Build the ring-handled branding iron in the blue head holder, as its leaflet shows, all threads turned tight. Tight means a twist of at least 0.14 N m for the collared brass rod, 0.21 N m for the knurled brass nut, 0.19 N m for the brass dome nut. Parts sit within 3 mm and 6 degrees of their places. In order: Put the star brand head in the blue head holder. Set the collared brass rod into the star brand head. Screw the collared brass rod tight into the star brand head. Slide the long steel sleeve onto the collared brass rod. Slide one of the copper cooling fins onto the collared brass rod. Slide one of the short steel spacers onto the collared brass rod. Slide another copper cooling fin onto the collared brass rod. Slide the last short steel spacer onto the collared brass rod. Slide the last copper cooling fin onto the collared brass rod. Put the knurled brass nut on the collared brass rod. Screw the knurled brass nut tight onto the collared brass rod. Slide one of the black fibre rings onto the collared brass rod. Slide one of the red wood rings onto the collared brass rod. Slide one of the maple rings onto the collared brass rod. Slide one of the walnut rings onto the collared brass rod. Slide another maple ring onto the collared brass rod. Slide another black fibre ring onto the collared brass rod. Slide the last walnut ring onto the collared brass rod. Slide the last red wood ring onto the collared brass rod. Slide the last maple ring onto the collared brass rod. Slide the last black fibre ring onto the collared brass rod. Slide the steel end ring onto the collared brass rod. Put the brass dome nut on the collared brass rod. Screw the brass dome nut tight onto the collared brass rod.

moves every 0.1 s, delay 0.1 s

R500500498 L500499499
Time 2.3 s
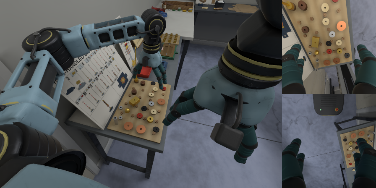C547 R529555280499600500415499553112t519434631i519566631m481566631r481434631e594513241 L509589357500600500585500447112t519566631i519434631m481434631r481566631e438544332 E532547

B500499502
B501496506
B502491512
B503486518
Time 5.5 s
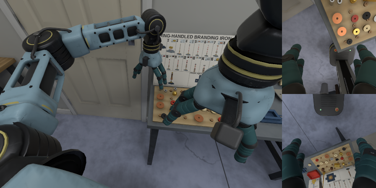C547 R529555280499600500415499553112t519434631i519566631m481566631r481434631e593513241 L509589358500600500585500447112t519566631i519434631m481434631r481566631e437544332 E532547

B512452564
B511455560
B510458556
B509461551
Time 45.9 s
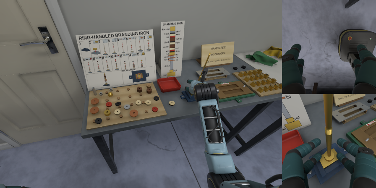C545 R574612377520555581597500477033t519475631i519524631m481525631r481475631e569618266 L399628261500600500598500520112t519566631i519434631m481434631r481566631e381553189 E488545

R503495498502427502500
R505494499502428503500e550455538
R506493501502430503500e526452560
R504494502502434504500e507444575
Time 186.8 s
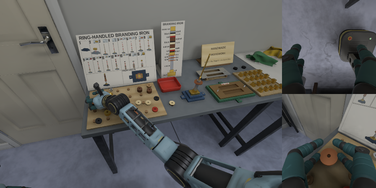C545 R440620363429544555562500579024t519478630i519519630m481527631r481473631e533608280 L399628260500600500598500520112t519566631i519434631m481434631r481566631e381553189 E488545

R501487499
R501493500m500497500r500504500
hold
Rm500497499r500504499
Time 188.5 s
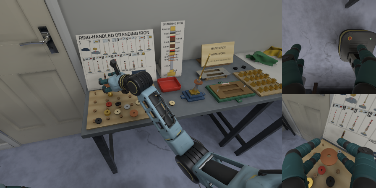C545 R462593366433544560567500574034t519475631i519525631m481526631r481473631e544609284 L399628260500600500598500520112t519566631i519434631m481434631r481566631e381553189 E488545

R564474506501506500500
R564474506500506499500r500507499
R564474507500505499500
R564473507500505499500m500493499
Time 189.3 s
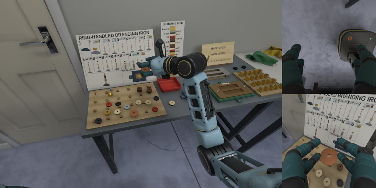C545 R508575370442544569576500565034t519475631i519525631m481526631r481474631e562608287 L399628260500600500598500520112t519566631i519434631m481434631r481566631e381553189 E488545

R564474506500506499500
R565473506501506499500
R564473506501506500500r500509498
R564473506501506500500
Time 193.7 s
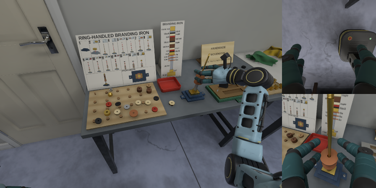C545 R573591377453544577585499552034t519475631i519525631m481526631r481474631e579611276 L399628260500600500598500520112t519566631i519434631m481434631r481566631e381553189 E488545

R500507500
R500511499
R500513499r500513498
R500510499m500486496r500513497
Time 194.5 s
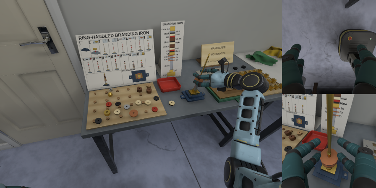C545 R573596377453544577585499552034t519475631i519525631m481526631r481474631e578612274 L399628261500600500598500520112t519566631i519434631m481434631r481566631e381553189 E488545

hold
Rt500491500i500509500m500495498r500504498
Rm500497498r500502498
Ri500508500m500499499r500501499
Rm500500499r500500499
Rm500501500r500498500
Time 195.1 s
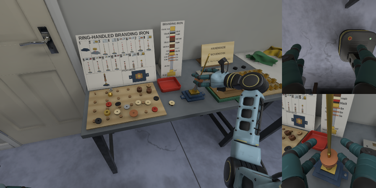C545 R573596377453544577585499552048t519467631i519532631m481527630r481473631e578612274 L399628261500600500598500520112t519566631i519434631m481434631r481566631e381553189 E488545

Rm500502500r500497500
Rm500503500r500496500
Rm500505501r500495501
Rm500505501r500495501
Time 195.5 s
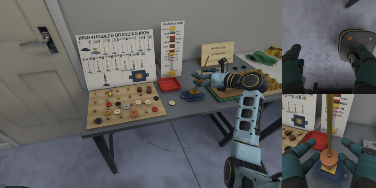C545 R573596377453544577585499552052t519466631i519534631m481529630r481470630e578612274 L399628260500600500598500520112t519566631i519434631m481434631r481566631e381553189 E488545

Rm500504501
Rm500503500r500498500
hold
hold
R505499492
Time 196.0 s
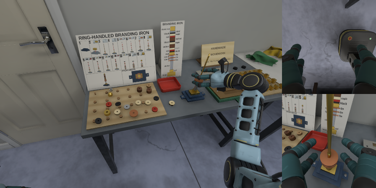C545 R573596377453544577585499552052t519466631i519534631m481534631r481466631e578612274 L399628260500600500598500520112t519566631i519434631m481434631r481566631e381553189 E488545

R509498485
R513497478
R515496475
R514496477
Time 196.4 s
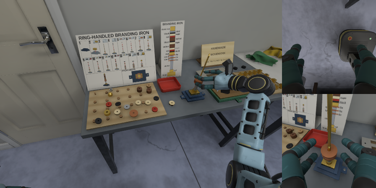C545 R576596372453543577585499552052t519466631i519534631m481535631r481465631e578613271 L399628260500600500598500520112t519566631i519434631m481434631r481566631e381553189 E488545

R512497482
R507498489
R503499494
hold
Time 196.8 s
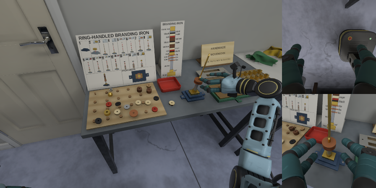C545 R579595367453544577585499552052t519466631i519534631m481535631r481465631e580614267 L399628261500600500598500520112t519566631i519434631m481434631r481566631e381553189 E488545

hold
hold
R491498491t500512500i500488500m500488500r500512500
R480496484
R464494478t500511500i500489500m500488500r500512500
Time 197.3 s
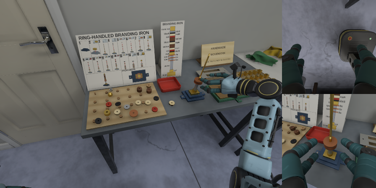C545 R578595365453544577585499552042t519472631i519530632m481530631r481470631e579614267 L399628261500600500598500520112t519566631i519434631m481434631r481566631e381553189 E488545

R450494479500501500500t500506498i500490497m500490498r500510498
R440497488499504500500t500502500i500497500m500497500r500503500e470511488
R434499499498507500500i500499500
R433500508498509500500
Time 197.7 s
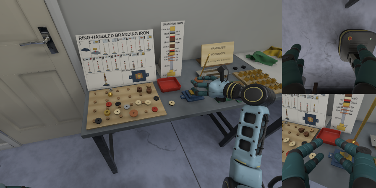C545 R561594360456545578587499550024t519480631i519520631m481520630r481480631e573618261 L399628261500600500598500520112t519566631i519434631m481434631r481566631e381553189 E488545

R433500513499509500500
R433501515499509500500
R433501515499509500500
R433502516498509500500
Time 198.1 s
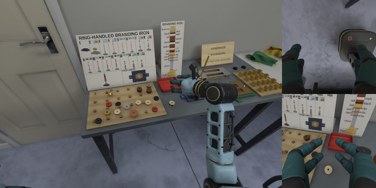C545 R539594365465546581592499540025t519479631i519521631m481521631r481479631e561620263 L399628261500600500598500520112t519566631i519434631m481434631r481566631e381553189 E488545

R433502516498509500500
R433502516498509500500
R432502516499509500500e464488516
R432502515499508499500e472486521
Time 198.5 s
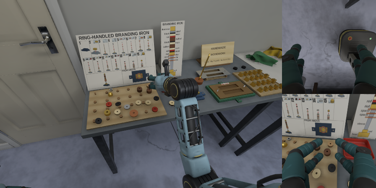C545 R516596371474549583596501529025t519479631i519521631m481521631r481479631e546618268 L399628261500600500598500520112t519566631i519434631m481434631r481566631e381553189 E488545

R433502516499508499500e479483527
R434502516498509500500e476479529
R434503516498509500500e477474533
R433503516499509500500e479469537
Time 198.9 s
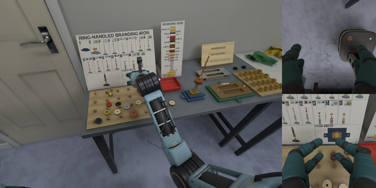C545 R493596377483550585598500519025t519479631i519521631m481521631r481479631e537612276 L399628260500600500598500520112t519566631i519434631m481434631r481566631e381553189 E488545

R434504516499509499500e479461541
R436507516498509499500e475453540
R441512516498510500500e469446534
R453524514498508500500e470453521
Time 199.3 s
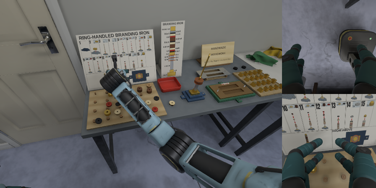C545 R470598383493552585600500508025t519479631i519521631m481521631r481479631e529600289 L399628260500600500598500520112t519566631i519434631m481434631r481566631e381553189 E488545

R467535510e477466510
R482539505e488482505
R494534503
R500523501
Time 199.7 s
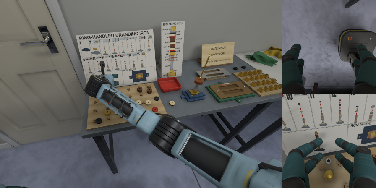C545 R458609386498553585600499502025t519479631i519521631m481521631r481479631e521587294 L399628260500600500598500520112t519566631i519434631m481434631r481566631e382553189 E488545

hold
hold
hold
hold
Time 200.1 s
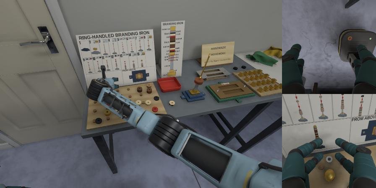C545 R458613387498553585600500503025t519479631i519521631m481521631r481479631e520586294 L399628260500600500598500520112t519566631i519434631m481434631r481566631e381553189 E488545

hold
hold
hold
R503499500
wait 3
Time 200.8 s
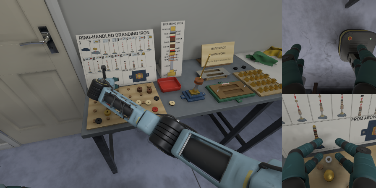C545 R458613387498553585600500503025t519479631i519521631m481521631r481479631e521587294 L399628260500600500598500520112t519566631i519434631m481434631r481566631e381553189 E488545

hold
R500508499
R500516499
R500521499
R500519499
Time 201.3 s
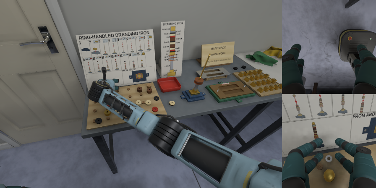C545 R458617387498553585600500503025t519479631i519521631m481521631r481479631e520587294 L399628260500600500598500520112t519566631i519434631m481434631r481566631e381553189 E488545

R501513499
hold
hold
hold
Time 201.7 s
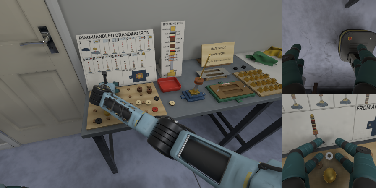C545 R458621387498553585600500503025t519479631i519521631m481521631r481479631e519587293 L399628260500600500598500520112t519566631i519434631m481434631r481566631e381553189 E488545

hold
Rt500506500i500495500m500495500r500505500
hold
Rt500505500i500495500m500495500r500506500
Rt500503499i500497499m500497499r500504499
Rt500508497i500489496m500488496r500513496
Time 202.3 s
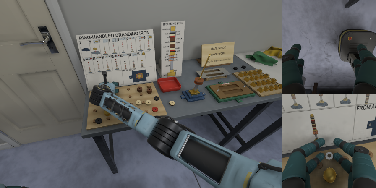C545 R458621387498553585600500503016t519485631i519516631m481517631r481482631e519587293 L399628260500600500598500520112t519566631i519434631m481434631r481566631e381553189 E488545

Rt500501500i500499500m500498500r500503500
R502496499t500498501
R502489499r500502500e504498504
R501484500i500502501r500503499
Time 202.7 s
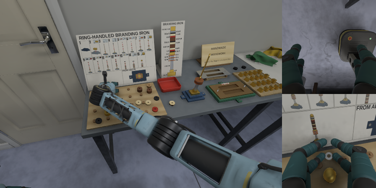C545 R458621387498553584600500503007t519488630i519512630m481515631r481484632e520587293 L399628260500600500598500520112t519566631i519434631m481434631r481566631e382553189 E488545

R501481499m500498500r500503499
R501485499r500503499
Rm500497500r500503499
Rr500504499
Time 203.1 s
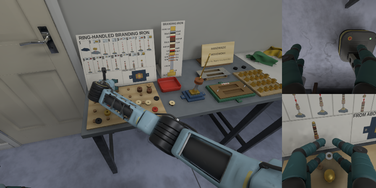C545 R458616387498553584600500503013t519486631i519514631m481516632r481484632e521586294 L399628260500600500598500520112t519566631i519434631m481434631r481566631e381553189 E488545

R501498499
Rm500497499
Rm500496499
Rm500496498
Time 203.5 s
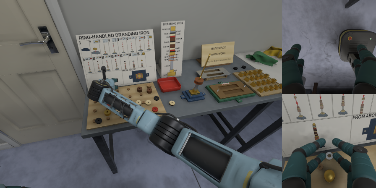C545 R458615387498553584600500503013t519486631i519514631m481516632r481485631e521586295 L399628260500600500598500520112t519566631i519434631m481434631r481566631e381553189 E488545

R501491499r500504498
R502479499m500495498
R508465499501499500500
R518455498501498500500
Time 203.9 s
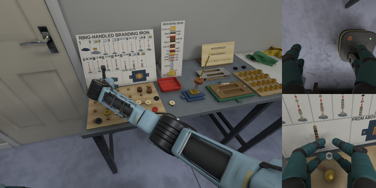C545 R458612387498553584600500503013t519486631i519514631m481515631r481485631e521586295 L399628260500600500598500520112t519566631i519434631m481434631r481566631e381553189 E488545

R533454497500496500500
R547460496500493500500r500505499e543520509
R556466496500492500500m500495498e551522508
R560469495501491499500
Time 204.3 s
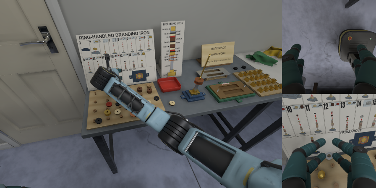C545 R467598386494553584600500507013t519486631i519514631m481515631r481485631e530590297 L399628260500600500598500520112t519566631i519434631m481434631r481566631e382553189 E488545

R561470495501491499500m500494498
R562471495500491499500
R562471495500491499500r500506498e548506502
R562470495500492499500e547502502
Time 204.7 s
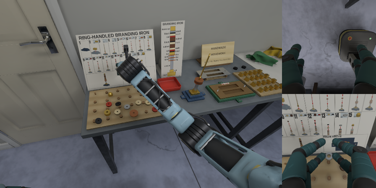C545 R486588384485553584598500518013t519486631i519514631m481515631r481485632e547597298 L399628260500600500598500520112t519566631i519434631m481434631r481566631e381553188 E488545

R562470495500492499500e546498501
R562470496500491499500
R562471496500491499500
R562471495500491499500r500507497
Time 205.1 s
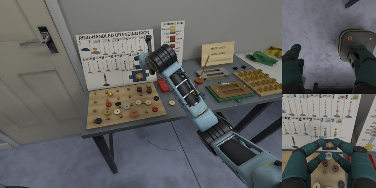C545 R507578383477553582596499528013t519486631i519514631m481515631r481485632e563597298 L399628260500600500598500520112t519566631i519434631m481434631r481566631e381553188 E488545

R562470495500491499500
R562470495500491499500
R562470495500491500500
R562470495500492500500
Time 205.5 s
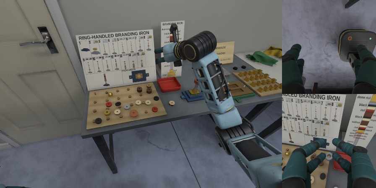C545 R527568381469553579592498538013t519486631i519514631m481515631r481485631e576595297 L399628260500600500598500520112t519566631i519434631m481434631r481566631e381553189 E488545

R562470495500491500500m500494498e532483497
R562470495500491499500r500507498
R559475495500492499500
R555481495500494500500m500493498
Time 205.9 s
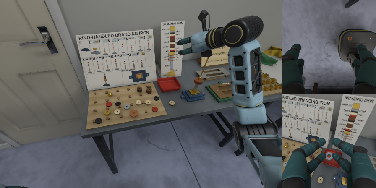C545 R547558379461553575588497548013t519486631i519514631m481515631r481485631e587590296 L399628260500600500598500520112t519566631i519434631m481434631r481566631e381553189 E488545

R549489496
R543495496
R536501497
R531505497
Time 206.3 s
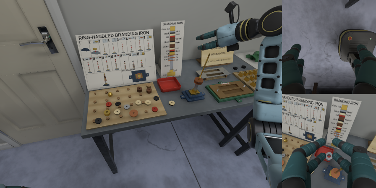C545 R564553378456553573585497553013t519486631i519514631m481515631r481485631e593586294 L399628260500600500598500520112t519566631i519434631m481434631r481566631e381553189 E488545

R522509498r500508498
R514511498
R507510499r500508497
hold
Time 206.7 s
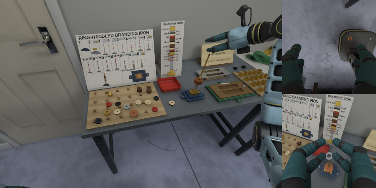C545 R573556377457553573585497553013t519486631i519514631m481515631r481485632e596587291 L399628260500600500598500520112t519566631i519434631m481434631r481566631e381553189 E488545

hold
Rm500492498
hold
Rm500492497
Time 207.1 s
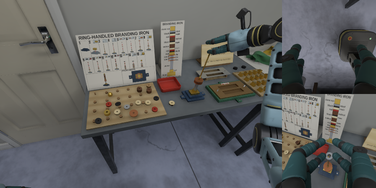C545 R574557377457553573585497552013t519486631i519514631m481515631r481486631e596588290 L399628260500600500598500520112t519566631i519434631m481434631r481566631e381553189 E488545

hold
hold
R499499498m500492497
hold
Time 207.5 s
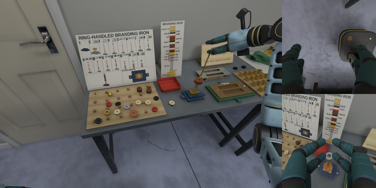C545 R574557377457553573585497552013t519486631i519514631m481515631r481485631e596588290 L399628260500600500598500520112t519566631i519434631m481434631r481566631e381553189 E488545

hold
hold
R499501500r500508497
R498502501
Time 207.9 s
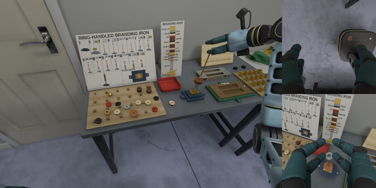C545 R573557377457553573585497552013t519486631i519514631m481515631r481485631e596588290 L399628260500600500598500520112t519566631i519434631m481434631r481566631e381553189 E488545

Rm500491497
R499502500
R500503499
R500507499
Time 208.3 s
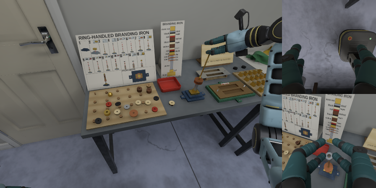C545 R573558378457553573585497552013t519486631i519514631m481515631r481485631e595589290 L399628260500600500598500520112t519566631i519434631m481434631r481566631e381553189 E488545

R501516499
R500527499m500491496
R500539499r500509497
R500548499
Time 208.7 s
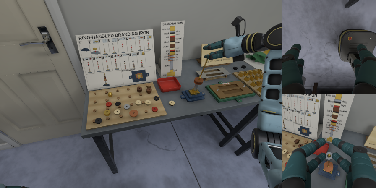C545 R573565378457553573585497552013t519486631i519514631m481514631r481485631e595592288 L399628260500600500598500520112t519566631i519434631m481434631r481566631e381553189 E488545

R500553499
R500553499
R500545499
R500535499r500509496
